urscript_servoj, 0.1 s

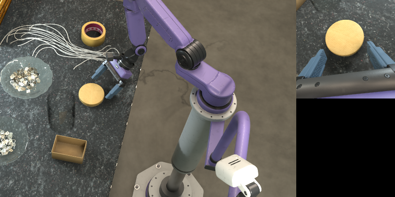R joints 26 8 69 130 118 51 -25, 406 -74 42, 49 49 -72, 71 -71 0, 94. Camera 244 978 1659, -1 -54 -84, -97 -19 14
servoj([0.4526, 0.1445, 1.2064, 2.2767, 2.0614, 0.8844, -0.4385])
rq_move(0)

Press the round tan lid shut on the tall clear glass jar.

servoj([0.4181, 0.1446, 1.2481, 2.2398, 2.1170, 0.8664, -0.4561])
